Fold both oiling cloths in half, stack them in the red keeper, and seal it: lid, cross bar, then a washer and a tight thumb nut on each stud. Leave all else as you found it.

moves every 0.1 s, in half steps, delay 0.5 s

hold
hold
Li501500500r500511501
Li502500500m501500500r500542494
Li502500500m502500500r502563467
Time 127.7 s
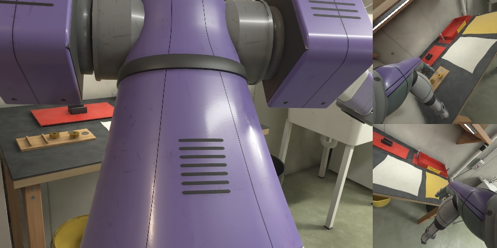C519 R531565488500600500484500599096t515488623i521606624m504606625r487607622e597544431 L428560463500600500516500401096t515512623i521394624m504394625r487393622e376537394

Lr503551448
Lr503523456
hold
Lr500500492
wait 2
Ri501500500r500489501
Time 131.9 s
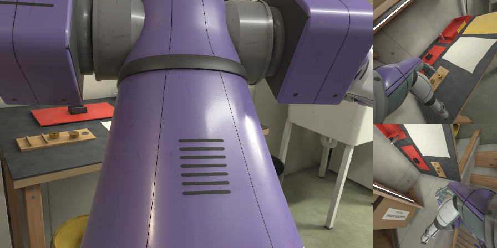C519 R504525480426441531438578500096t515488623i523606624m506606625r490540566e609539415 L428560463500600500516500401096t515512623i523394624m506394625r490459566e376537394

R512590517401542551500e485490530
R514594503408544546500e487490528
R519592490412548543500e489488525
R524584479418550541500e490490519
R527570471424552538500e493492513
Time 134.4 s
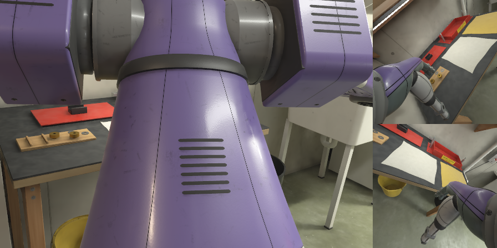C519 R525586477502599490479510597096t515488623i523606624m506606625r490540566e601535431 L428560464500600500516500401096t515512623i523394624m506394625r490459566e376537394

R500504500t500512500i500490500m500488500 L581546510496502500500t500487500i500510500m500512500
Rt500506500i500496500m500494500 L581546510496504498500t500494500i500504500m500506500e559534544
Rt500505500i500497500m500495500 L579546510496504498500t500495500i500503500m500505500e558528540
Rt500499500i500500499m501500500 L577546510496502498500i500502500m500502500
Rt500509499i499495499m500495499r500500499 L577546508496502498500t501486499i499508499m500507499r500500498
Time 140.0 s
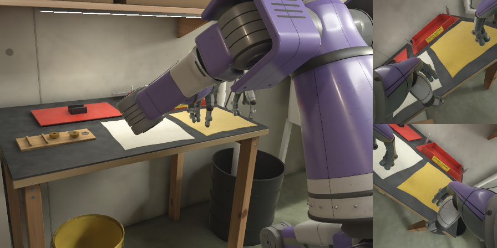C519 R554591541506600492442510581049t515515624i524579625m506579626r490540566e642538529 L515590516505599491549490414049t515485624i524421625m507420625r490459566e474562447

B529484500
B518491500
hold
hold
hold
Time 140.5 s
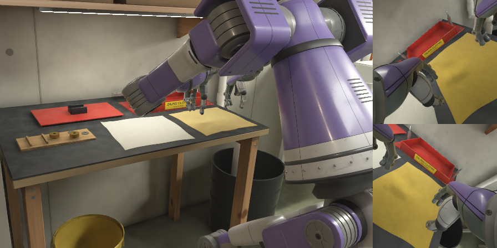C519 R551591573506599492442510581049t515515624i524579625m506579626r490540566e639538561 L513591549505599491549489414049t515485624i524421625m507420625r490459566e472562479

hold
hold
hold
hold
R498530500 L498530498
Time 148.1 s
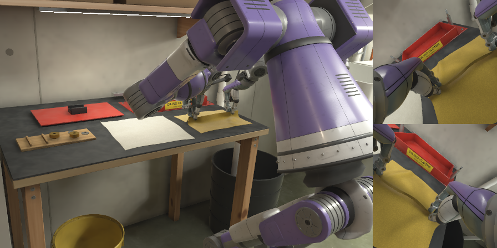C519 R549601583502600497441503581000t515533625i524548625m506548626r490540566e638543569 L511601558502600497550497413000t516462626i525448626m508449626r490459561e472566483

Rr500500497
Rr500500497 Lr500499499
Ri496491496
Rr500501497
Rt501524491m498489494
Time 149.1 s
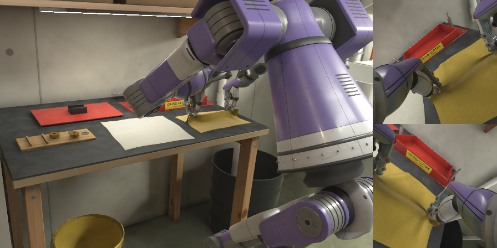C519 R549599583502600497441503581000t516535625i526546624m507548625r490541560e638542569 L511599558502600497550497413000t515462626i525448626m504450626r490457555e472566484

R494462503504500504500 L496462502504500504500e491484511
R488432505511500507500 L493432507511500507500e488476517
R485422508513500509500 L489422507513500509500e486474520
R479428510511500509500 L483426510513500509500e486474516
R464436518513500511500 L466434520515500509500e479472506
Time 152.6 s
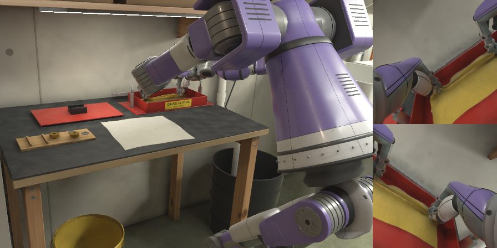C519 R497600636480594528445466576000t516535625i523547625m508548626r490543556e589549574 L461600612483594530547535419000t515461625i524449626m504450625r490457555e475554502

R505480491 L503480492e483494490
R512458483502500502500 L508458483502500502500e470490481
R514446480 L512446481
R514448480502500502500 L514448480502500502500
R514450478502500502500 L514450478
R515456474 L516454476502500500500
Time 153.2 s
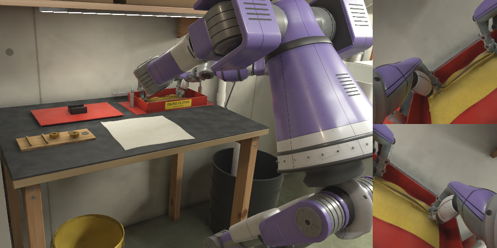C519 R497601636480594528445466576000t516535625i523547625m508548626r490543556e587550573 L461601612483594530547534419000t515461625i524449626m504450625r490457555e476554503

R521458470 L519458470
R523464465e535484508 L523466465
R524472461 L524472463498500498500
R526476459498500498500 L526476459
R528478457 L528478457496500498500e484496480
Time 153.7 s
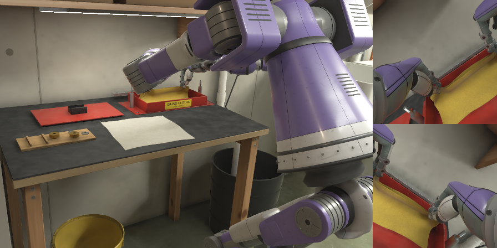C519 R501587631478593530446463575000t516535625i523547625m508547626r490543556e597547576 L464587606481593532546537419000t515461625i524449626m504450625r490457555e469552498

R528480457498500498500 L528482457e484494482
R530480457 L528480457
R526482459498500496500 L526482461498500498500
R515490474 L516490476
R505498493 L505498491
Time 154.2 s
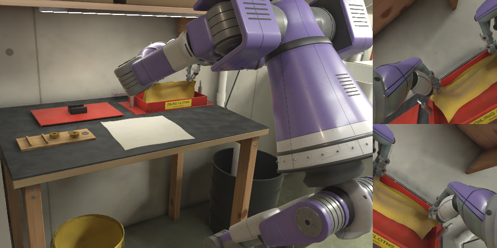C519 R508579620479593529446464576000t516535625i523547625m508547626r490543556e606544577 L471579596482593532547536419000t515461625i524449626m504450625r490457555e464552491

R500502502498500500500 L500500500498500500500
R500500502
hold
hold
hold
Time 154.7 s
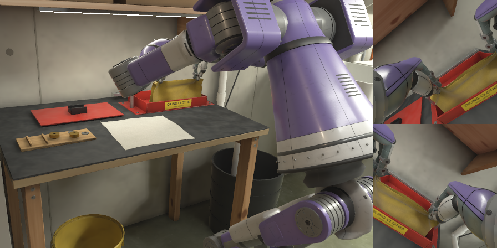C519 R514574611480594528445465576000t516535625i523547625m508547626r490543556e613543577 L477574587483594530547535419000t515461625i524449626m504450625r490457555e461552486

hold
hold
hold
hold
hold
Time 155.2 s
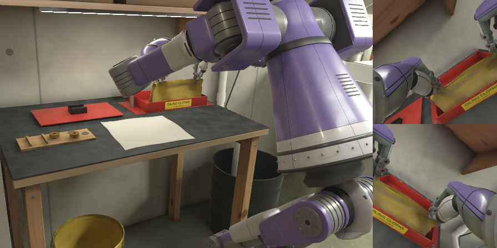C519 R514575611480594528445466576000t516535625i523547625m508547626r490543556e613543577 L477574587483594530547534419000t515461625i524449626m504450625r490457555e461552487

hold
hold
hold
hold
hold
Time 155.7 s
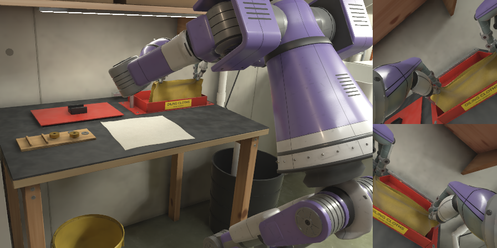C519 R514575611480594528445466576000t516535625i523547625m508547626r490543556e613543577 L477574587483594530547534419000t515461625i524449626m504450625r490457555e461552487

hold
hold
R495512507 L497514506
R491524513502500502500 L491526515502500502500
R488528519 L488528521
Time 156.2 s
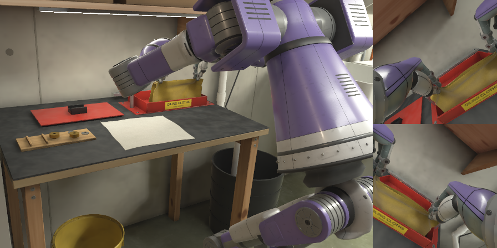C519 R514575611480594528445466576000t516535625i523547625m508547626r490543556e613543577 L477574587483594530547534419000t515461625i524449626m504450625r490457555e461552487

R485526526502500502500e486506499 L484526524502500502500
R479526530502500502500e480504500 L481526528
R477522533502500502500 L479522532502500500500
R477522535502500502500 L477522535504500500500
R479524532 L477524533504500502500
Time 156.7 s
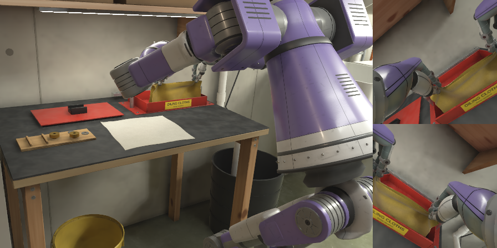C519 R513578613480594528445465576000t516535625i523547625m508547626r490543556e612545577 L476578589482594530547535419000t515461625i524449626m504450625r490457555e462553487

R479526530 L479526532e510496519
R481526532 L479528532
R481528530 L481528530
R481530530 L481530530
R483532528 L481530528500500500500
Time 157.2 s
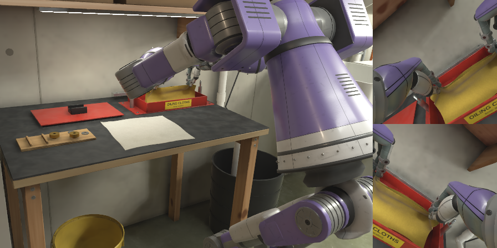C519 R507585622478593530446463575000t516535625i523547625m508547626r490543556e607547576 L470585598482593532547537420000t515461625i524449626m504450625r490457555e465554490

R485530526 L482530524
R486530522500500500500 L486530522498500498500
R488528519498500498500 L488528519
R488526517498500496500 L488526519498500498500
R488522515498500498500 L490524517498500498500
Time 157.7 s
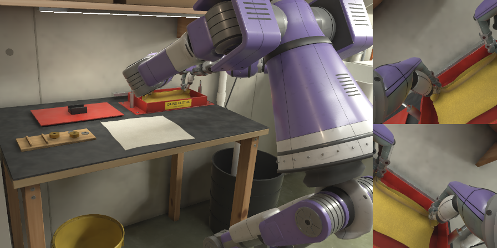C519 R502593630478593530446463575000t516535625i523547625m508547626r490543556e598549575 L465593606481593532546537420000t515461625i524449626m504450625r490457555e469554496

R493516509 L493514509
L496506502
hold
R500502502
hold
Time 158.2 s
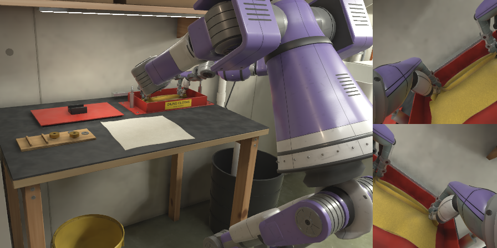C519 R498600636480594528445465576000t516535625i523547625m508547626r490543556e590550574 L461601612483594530547535419000t515461625i524449626m504450625r490457555e475554502

hold
Rt501524491m497490494 Lt502477491
Rt500514495i500500499m499500498r500499502 Lt501488495i498503499m502500498r500501503
Rt499494498i502518502m499517500r500499505 Lt500509499i501483502m502483501r500501505
Rt499481499i501527501m500525500r500498509 Lt500524499i500476500m502472500r500504507
R500500500t499476500i501526500m499525500r500498508 L500500500t499528500i501474499r500502507
Rt500483501i499518499m499518500r500499505 Lt500519500i499484498m500485500r500501506
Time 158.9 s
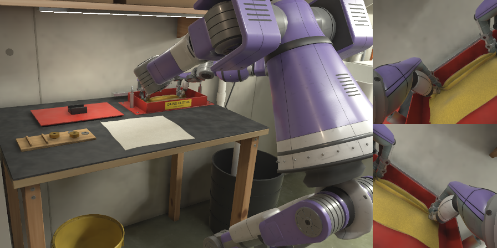C519 R497602637480594528445465576000t516535625i523547625m508548626r490543556e588550573 L460602613483594530547535419000t515461625i524449626m504450625r490457555e476553504

Rt500491500m499513500r500500502 Lt500514500i499493499m500485501
Rt500493500i499503500m499513501 L496504504498500500500t500510500m500486501
Rm499514501 Lt500510500m500484501
Rt500494500m500515502 Lt500510501m500483502
Rm500514502 Lm501482502
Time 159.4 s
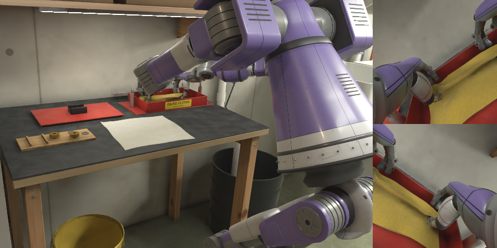C519 R498601636480594528445465576037t515520624i525574626m507569624r490540565e588550573 L461602612483594530547535419036t515478624i525424626m506431624r490461564e476553504

Rm500512502 Lt500507501m501482502
R499504506t500498501m500512502 L494508503t500504500m501484502
R497490506t500499501m500513502e501484510 L494492505
R497470506e503476514 L494474505t500503500m500484502
R498460504t500502500 L496460502t500498500
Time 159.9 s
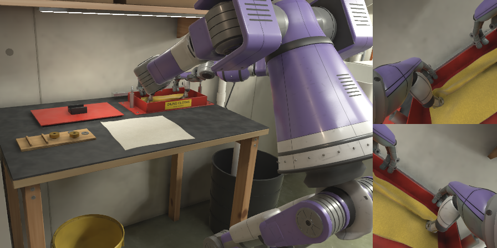C519 R498601636479594529445465576051t515512624i524579625m506577624r490540566e588550573 L461601612482594530547535419050t515488624i524421626m506425624r490460566e476553504

R503454494498500498500t500503500 L499454494t500495500
R512452463493500495500m500495500 L510452465496500496500t500495500m500504500e463486474
R522444437491500493500m500491499 L522444437491500493500m500511499e449484457
R526446423489498493500m500491499 L526446423487500493500t500498500m500512499
R524452425487500493500 L526452425487502493500
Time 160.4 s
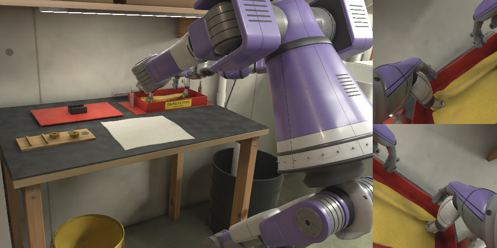C519 R497597636480594528445465576057t515511625i524579625m506586626r490540566e589548575 L461597613482594530547535419059t515492624i524421626m507414626r490460566e475553503

R515472454491500495500 L515472454491502495500
L504492483
hold
R500500500
hold
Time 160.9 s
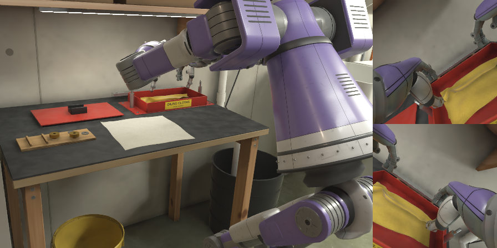C519 R502583622484596522443473578051t515514625i524579625m506581625r490541566e598543578 L465583599486596524548528417051t515486624i524420626m506419625r490460566e465549495

R500502502t500502500i500497500m500497500 L500502500t500498500i500503500m500503500
R501514508498500496500t500507500i500492500m500492500 L501514506496500498500t500493500i500509500m500508500
R501528510493500495500t500511500i500488500m500488500 L503528514494500497500t500489500i500512500m500512500
R503534512493500495500t500512500i500488500m500488500e492500501 L504534518493500495500t500489500i500513500m500512500
R503536514494500497500t500511500i500489500m500489500e492500501 L504536516493500495500t500490500m500511500
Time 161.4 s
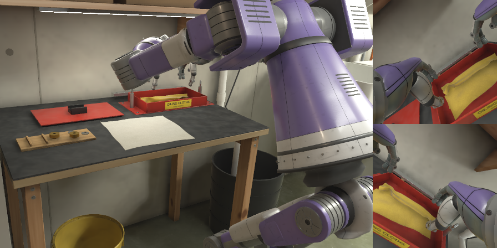C519 R504581618485597520443476578051t515514625i524579625m506580625r490541566e600542578 L467581595488597521548525416050t515486624i524420626m506420625r490460566e462548491

R501534514494500497500t500505500i500494500m500495500 L501534514494500497500t500491500i500506500m500505500
R501534512493500495500t500505500i500496500m500496500 L502534516494500497500t500497500i500504500m500504500
R503536514493500495500t500502499 L501536514492498497500t500496500
R503534514494500497500t501509497i499495498m500495498r500500499 L503534514494500497500t500497499i500503499m500504499r500500499
R503530508496500496500t500502500i500500499m500499500r500499500 L503530512496500496500t500498500i500500499m500501500r500499500
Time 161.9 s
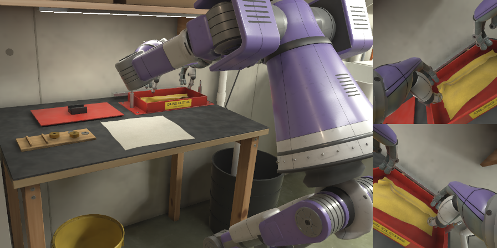C519 R504587621489598516442481579026t515526625i524566626m506566625r490541566e598542578 L467587597491598517549519415026t515475624i524434626m506434625r490460566e464549494

R500526504498500498500i500501500 L501528506
R500524502r500500501 L500522502498500500500i500499500
R500522502 L498522500i500500501m500499500e502500502
R500520500500500500500 L500520502r500501500
R500518500 L498518500
